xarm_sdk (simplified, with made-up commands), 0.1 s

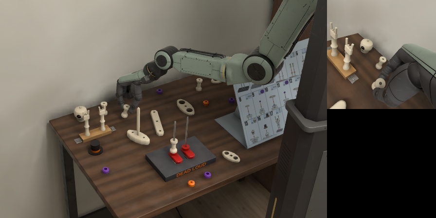R 472 423 66, -13 17 -98, 80 60 0, 6, tips 19 37 148, 21 71 149, 8 53 83, -14 48 74. Base. Camera -1049 776 1216, 76 -25 -60, -28 -96 3
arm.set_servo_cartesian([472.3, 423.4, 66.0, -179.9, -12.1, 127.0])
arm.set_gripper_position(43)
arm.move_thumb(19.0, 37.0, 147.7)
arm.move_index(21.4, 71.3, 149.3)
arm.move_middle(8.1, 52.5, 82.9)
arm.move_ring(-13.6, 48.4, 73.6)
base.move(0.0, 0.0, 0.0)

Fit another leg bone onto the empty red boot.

arm.set_servo_cartesian([453.4, 408.9, 87.7, -179.7, -12.2, 123.8])
arm.set_gripper_position(0)
arm.move_thumb(21.0, 50.3, 144.2)
arm.move_index(23.2, 59.7, 145.6)
arm.move_middle(8.1, 52.4, 80.3)
arm.move_ring(-13.6, 48.8, 71.7)
base.move(0.1, 0.0, 0.0)
